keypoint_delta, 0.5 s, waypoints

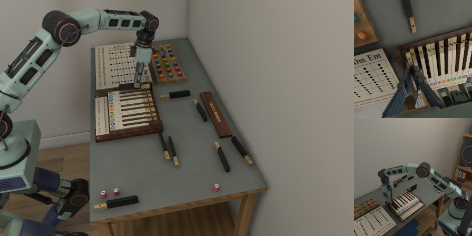R -186 752 1107, -24 97 -6, 21 -1 -98, 10. Base. Camera 839, -1 66 75, 100 1 0

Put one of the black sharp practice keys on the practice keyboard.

R500513500502501490498501511 B500500500
